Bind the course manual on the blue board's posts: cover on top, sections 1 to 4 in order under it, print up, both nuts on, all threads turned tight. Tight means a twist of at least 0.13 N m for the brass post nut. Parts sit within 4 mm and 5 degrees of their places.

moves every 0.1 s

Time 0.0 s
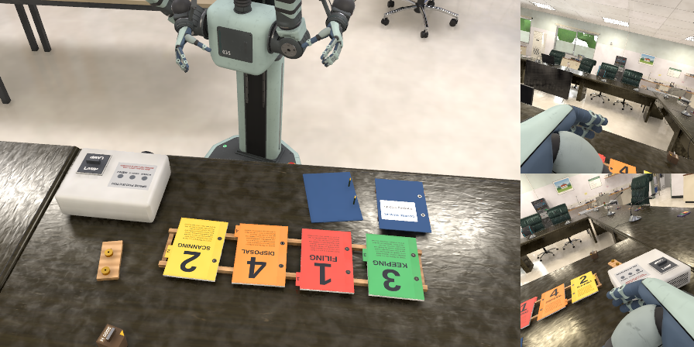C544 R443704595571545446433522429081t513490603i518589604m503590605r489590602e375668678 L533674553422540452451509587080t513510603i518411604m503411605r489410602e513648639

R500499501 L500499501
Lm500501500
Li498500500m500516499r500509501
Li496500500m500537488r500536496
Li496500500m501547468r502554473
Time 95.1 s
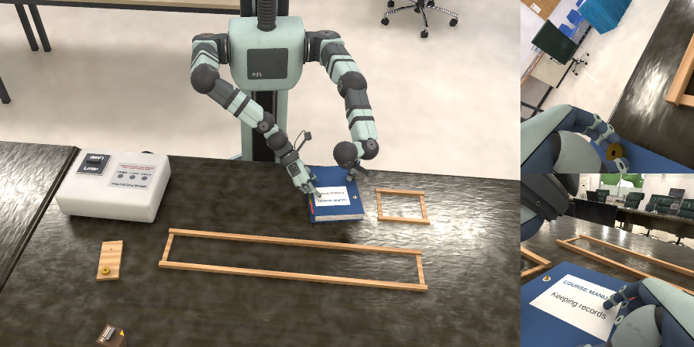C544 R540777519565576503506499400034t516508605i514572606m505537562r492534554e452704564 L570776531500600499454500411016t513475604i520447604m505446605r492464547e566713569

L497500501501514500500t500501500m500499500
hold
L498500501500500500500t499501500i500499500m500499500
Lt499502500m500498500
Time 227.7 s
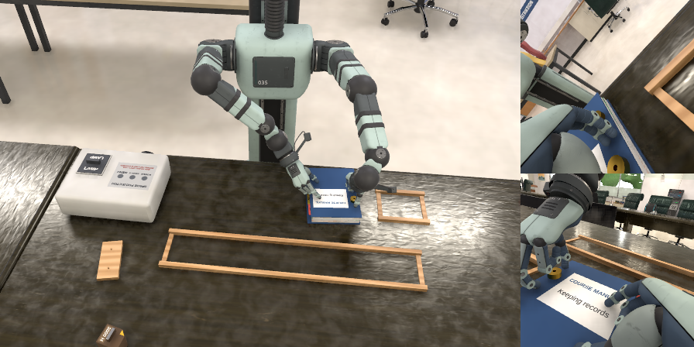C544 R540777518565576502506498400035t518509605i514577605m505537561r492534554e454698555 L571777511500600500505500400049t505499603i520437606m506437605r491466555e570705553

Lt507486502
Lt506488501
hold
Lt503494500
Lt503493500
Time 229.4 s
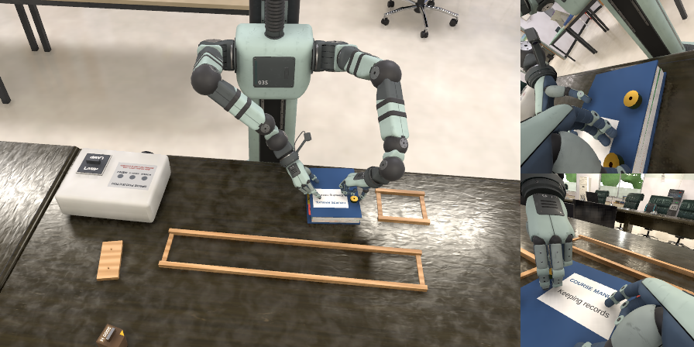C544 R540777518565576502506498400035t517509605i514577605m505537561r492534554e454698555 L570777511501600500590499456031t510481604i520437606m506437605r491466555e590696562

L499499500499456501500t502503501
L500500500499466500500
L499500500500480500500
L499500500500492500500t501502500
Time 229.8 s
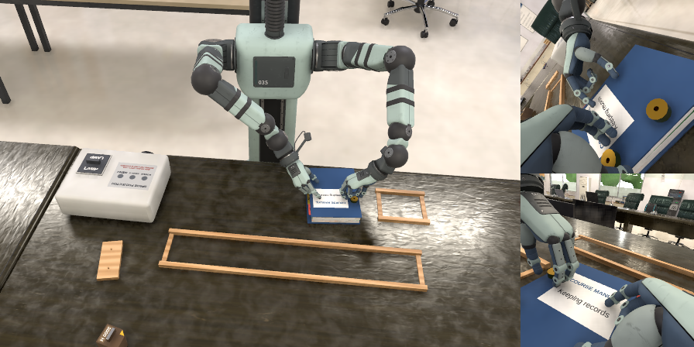C544 R540777519565576502506498400035t517509605i514577605m505537561r492534554e454698555 L569777511500600500600500506033t512483605i520437606m506437605r491466555e599691570

L500500500
hold
hold
hold
L501500499t500499500i500502500m500502500
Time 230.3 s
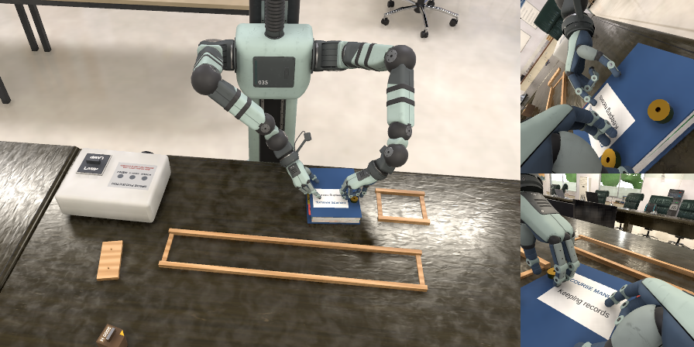C544 R540777518565576502506498400035t517509605i514577605m505537561r492534554e454698555 L569777511500600500600500507035t513484605i520437606m506437605r491466555e600691570

Lt500495500i500505500m500505500
Lt500492500i500508500m500508500
Lt500489500i500510500m500510500
Lt500490500i500506500m500503500
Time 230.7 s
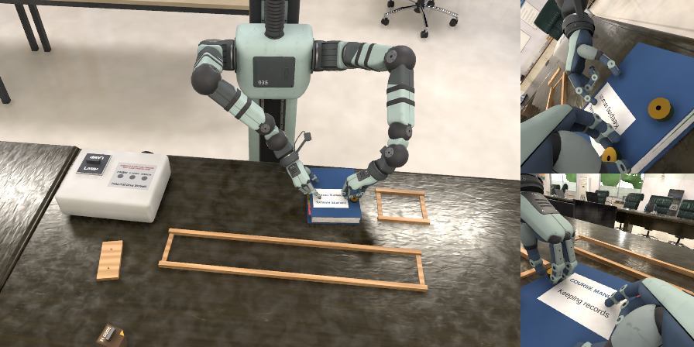C544 R540777518565576502506498400035t517509605i514577605m505537561r492534554e454698555 L569777511500600500600500507018t513475605i520446606m506444606r491466555e600691570

Lt500496500i500506500m499500499
Lt500498500i500502500m499501499
Lt500494498i499504499m499507498r500500499
Lt501485494i498507497m500512496r500500498
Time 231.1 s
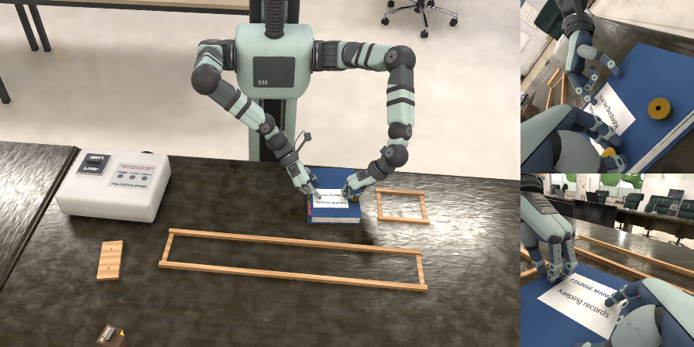C544 R540777518565576502506498400035t517509605i514577605m505537561r492534554e454698555 L569777511500600500600500507010t513470604i520451605m505444606r491466555e600691570

L500500500t502479490i498511495m500515494r500500497
Lt501482492
L500500500500504500500t500486494m499516494r500500498
L501500498500509500500t500488495i499505498m498512495r500500498
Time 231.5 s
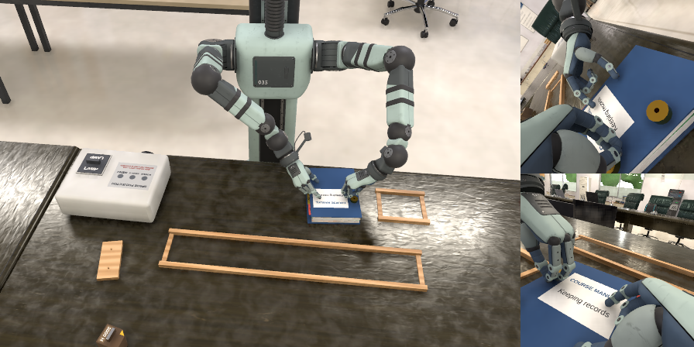C544 R540777519565576503506498400035t518509605i514578605m505537561r492534554e454698555 L569777511500600500600500503000t515461600i519455603m506449604r491466552e599691570

L502500498500515500500i499507498m498511496r500500498
L503500498499520500500t500491496m499510496r500500498
L502500498499523500500t500493497i499507498r500499498
L502500498499524500500t499496498i498506498m500508497r500499498
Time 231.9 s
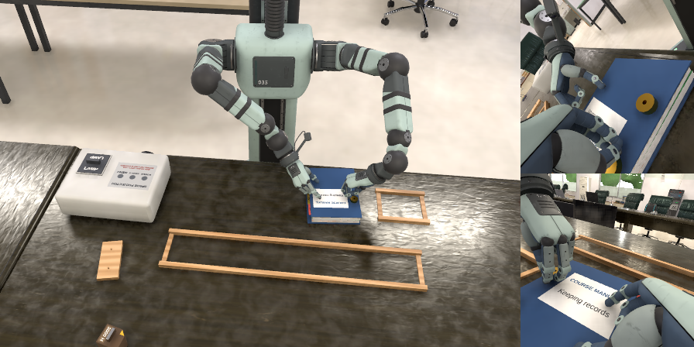C544 R540777519565576503506498400035t518509605i514578605m505537561r492534554e454698555 L569777511500600500596500473000t516459600i520454604m505452604r491466549e594694565

L502500498500524500500t499499500i498505499m500505498r500499498
L502500498500523500500t498502501i499503499m500503499
L502500497499520499500t498504502i500503499m500502500r500499499
L501500497499516499500t497506502i500503499m500501500
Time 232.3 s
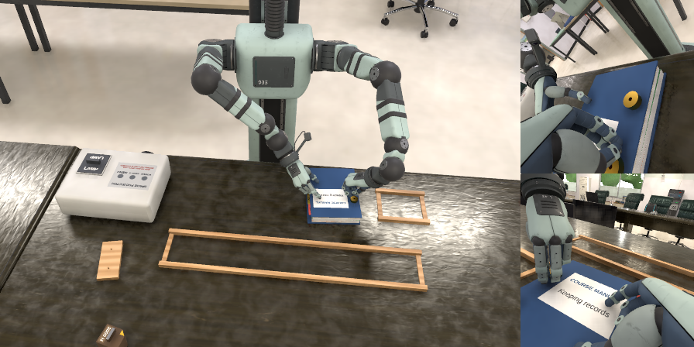C544 R540777519565576502506498400035t518509605i514578605m505537561r492534554e454698555 L570777511500600500583500445000t516459600i520452605m505452604r491465548e588698560

L501500498499510500500t497508503i499503499r500500501
Li499502500m500500501r500501502
Lt496509503m500499500r500501503
Lr500501503
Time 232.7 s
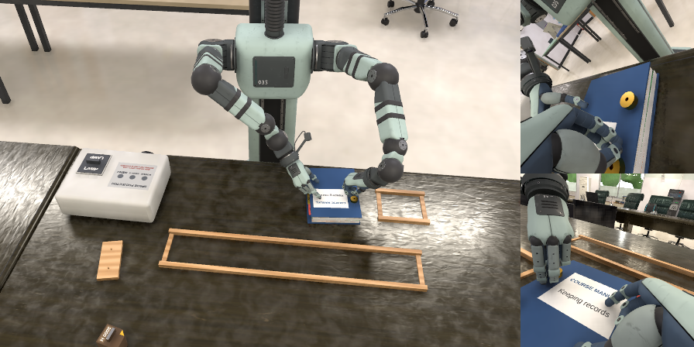C544 R540777519565576502506498400035t518509605i514578605m505537561r492534554e454698555 L570777511500600500580500440000t516459601i520451606m505452605r491465550e587699559

Lt496510503i500500499r500500503
hold
L501500498500500500500t496512504m500499501r500500504
L501500498500505500500t495515505
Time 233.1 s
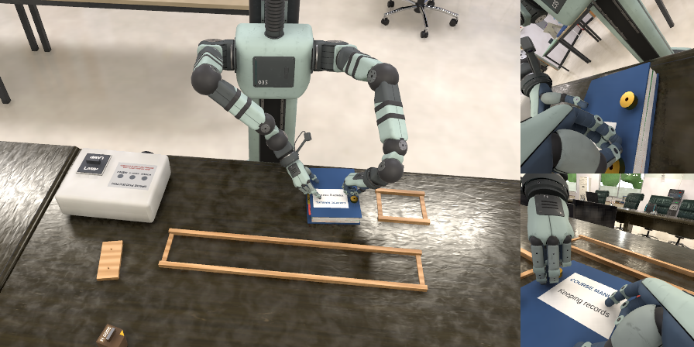C544 R540777519565576502506498400035t518509605i514578605m505537561r492534554e454698555 L570777511500600500579500439000t516460601i520450605m505451605r491466554e587700559

L501500498500509500500t494517505
Lt493518505
Lt493514503
R500500500500500500500 L500500500500500500500t492514502
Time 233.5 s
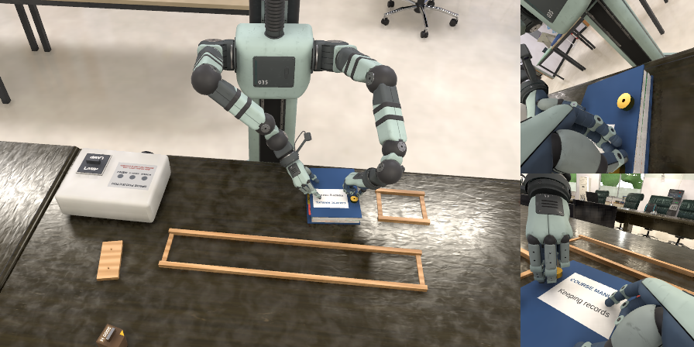C544 R540777519565576502506498400036t518509605i514578605m505537561r492534554e454698555 L570777511500600501575501434005t516468605i520451605m505451605r491466555e585701558

Lt491513502
Lt491513501
Lt494505500
Lt497500499
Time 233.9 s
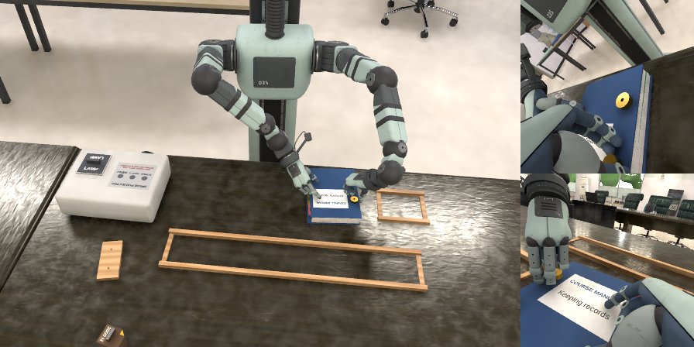C544 R541777518566576502506498400038t516506605i513575606m505537561r492534554e454698555 L570777511500600501575501434018t508481606i520451605m505450606r491466555e585701558

Lt499498499i500498501m500499500
R499505502 Lt500500499i500495501m500495500
R499507502 L499498501t501503498i500492500m500492499
R499508503 L498498501500497500500t502506498i500490500m500490500
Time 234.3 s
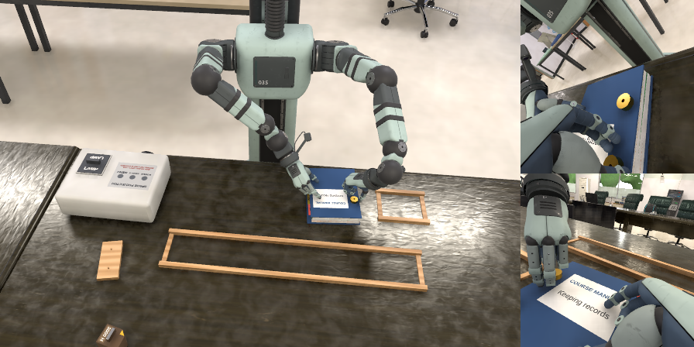C544 R540777518566575502506498400038t516506605i513575606m505537561r492534554e454698555 L570777511500600501575501434025t509483605i520445605m505445605r491466555e585700558

L499499499500493500500t502510498i500489500m500489500
L499500498500489500500t503506499i500491500m500492500
L499500498500487500500t502501501m500495500
L498500498499487500500
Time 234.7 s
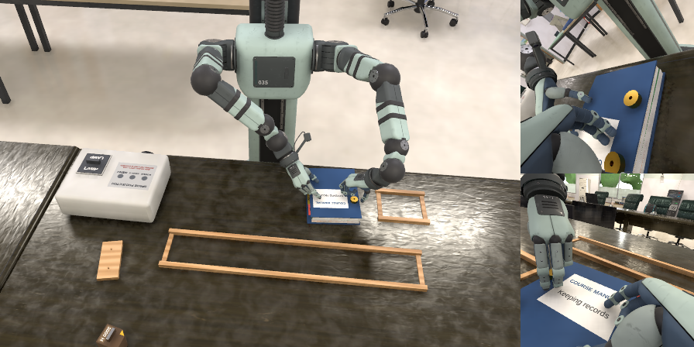C544 R540777518566575502506498400038t517506605i514575606m505537561r492534554e454699555 L570777510500600501585500447041t512489604i520435605m505435605r491466555e588700560

L498500498499488500500t501497501
L498500498500489500500
L499499498500490500500
L499499498499491500500
